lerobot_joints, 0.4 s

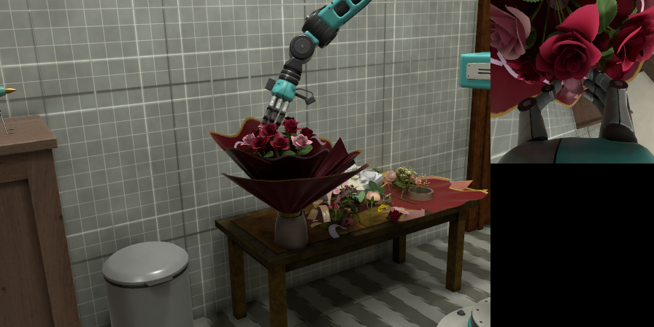R joints -45 77 59 -21 20 -95, 441 568 369, 1 49 -87, -88 41 22, 31, tips 0 -23 121, 19 19 122, 0 23 123, -19 22 123. Camera -714 1235 604, 86 -43 -25, -46 -89 -6
{"j1.pos": -45.0, "j2.pos": 77.2, "j3.pos": 59.0, "j4.pos": -21.0, "j5.pos": 20.2, "j6.pos": -95.4, "grip.pos": 29, "thumb_x.pos": 0.0, "thumb_y.pos": -23.1, "thumb_z.pos": 121.2, "index_x.pos": 19.3, "index_y.pos": 18.6, "index_z.pos": 122.0, "middle_x.pos": 0.0, "middle_y.pos": 22.6, "middle_z.pos": 122.9, "ring_x.pos": -19.3, "ring_y.pos": 22.3, "ring_z.pos": 122.7}

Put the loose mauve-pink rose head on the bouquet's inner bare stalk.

{"j1.pos": -44.9, "j2.pos": 75.2, "j3.pos": 60.6, "j4.pos": -21.1, "j5.pos": 20.6, "j6.pos": -95.3, "grip.pos": 14, "thumb_x.pos": 0.0, "thumb_y.pos": -15.5, "thumb_z.pos": 118.9, "index_x.pos": 19.3, "index_y.pos": 18.7, "index_z.pos": 121.8, "middle_x.pos": 0.0, "middle_y.pos": 15.3, "middle_z.pos": 121.3, "ring_x.pos": -19.3, "ring_y.pos": 17.3, "ring_z.pos": 121.7}
